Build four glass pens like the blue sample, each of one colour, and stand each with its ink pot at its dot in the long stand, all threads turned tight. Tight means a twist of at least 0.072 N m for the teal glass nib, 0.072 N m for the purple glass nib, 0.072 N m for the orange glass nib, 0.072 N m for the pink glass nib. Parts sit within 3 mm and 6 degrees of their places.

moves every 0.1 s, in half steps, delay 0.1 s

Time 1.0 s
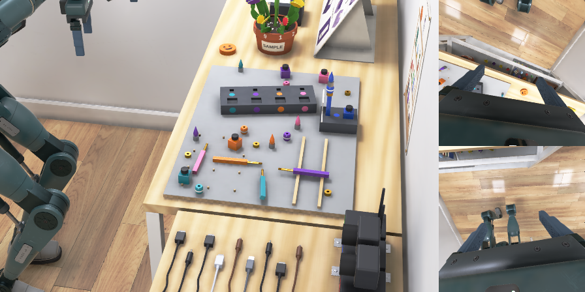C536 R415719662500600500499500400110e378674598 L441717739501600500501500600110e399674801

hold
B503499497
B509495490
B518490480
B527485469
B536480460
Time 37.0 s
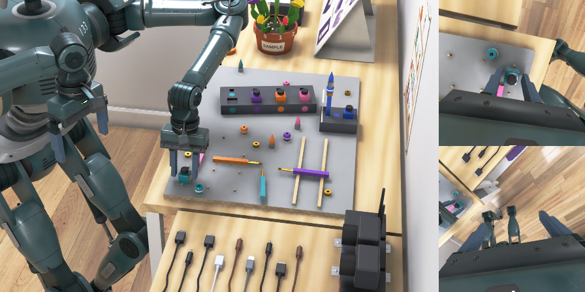C536 R431719551500600500440500420110e364675522 L479780604497599486402500522042e509705679

L499500499500500500460
L499500499500500500460
L500500500500500500460
L500498500500500500468
hold
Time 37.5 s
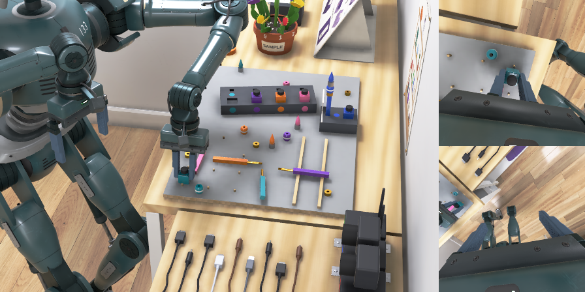C536 R431719551500600500440500420110e364675522 L479780604497599486402500522027e509705679

L500500500
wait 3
L501484501e500482503
L503470506e500478511
L512466531500496500500e501482542
L523472560500494500500e499486574
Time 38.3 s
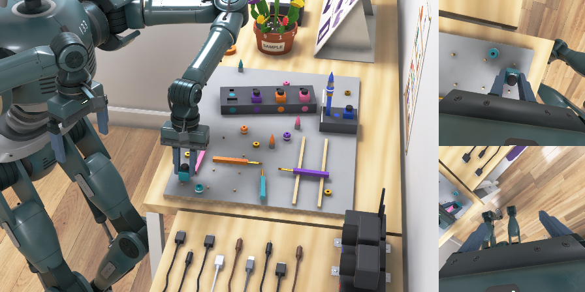C536 R431719552500600500440500420110e364674522 L480776604497599486402500522027e509702680

L533478584500492500500
L536486598500492500500
L539490601500492500500
L538492602501490501500
L539490604501490501500
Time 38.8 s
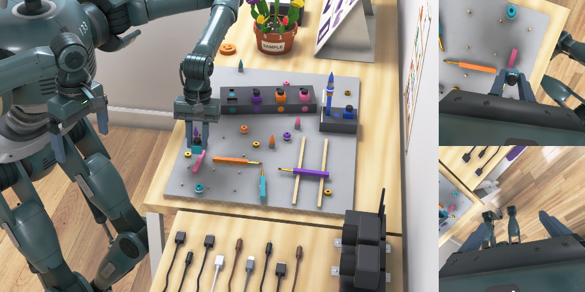C536 R431719552500600500440500420110e364675522 L488771627498599485401500515027e505701707

L539490604501492499500
L541490602501492499500
L541490602501490501500
L539490601501490501500
L541490602501492499500
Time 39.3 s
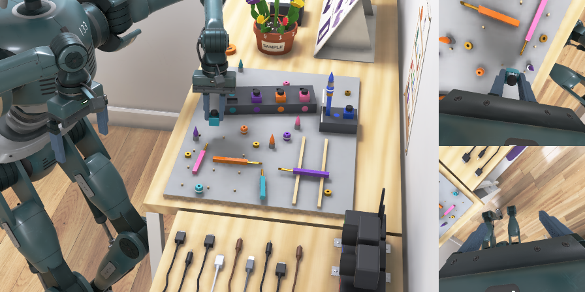C536 R431719552500600500440500420110e364675522 L499769655499599485400500507027e488706737

L541492602501492499500
L539496598500492500500e426526546
L532504580501492501500
L521512553
L511514529501498499500
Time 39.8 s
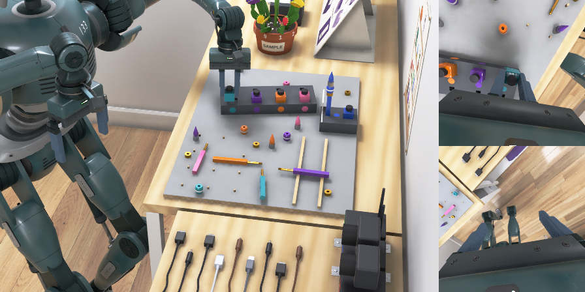C536 R431719552500600500440500420110e364674522 L509767681500599485400500499027e468712752

L506512511501498499500
hold
hold
hold
hold
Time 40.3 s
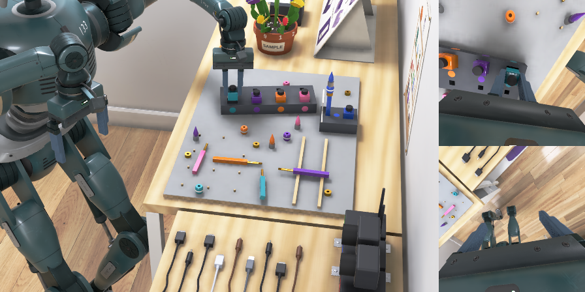C536 R431719552500600500440500420110e364674522 L510770685500599486400500497027e466713753

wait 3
L499502499
L499502499500498500500
L500504500
L500504500
L500506500
L500508500
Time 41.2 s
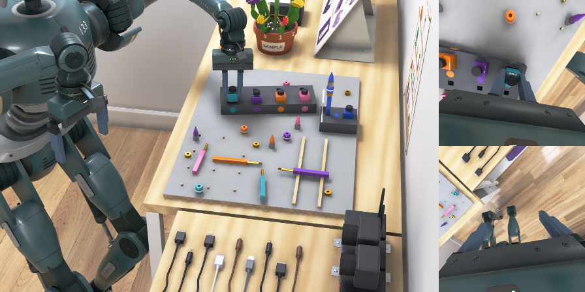C536 R431719552500600500440500420110e364674522 L510771684500599486400500497027e466713753

L500512500
L500514500
L500510500
L499512501
hold
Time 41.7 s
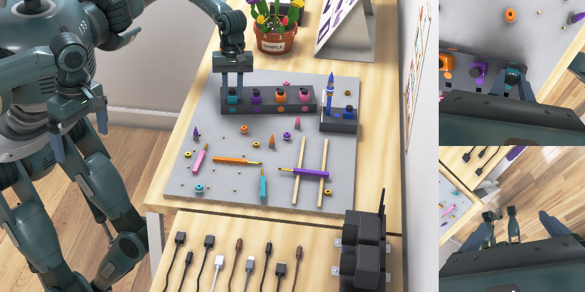C536 R431719552500600500440500420110e364674522 L510772684501599485400500497027e466712753

hold
hold
L501500499
hold
L500500500
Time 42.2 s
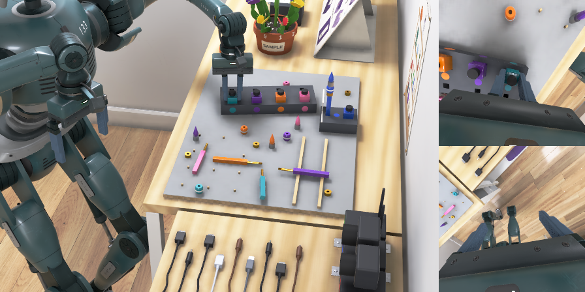C536 R431719552500600500440500420110e364674522 L510774684500599486400500497027e466712753

L500500500500500500512
hold
hold
hold
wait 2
L500480500
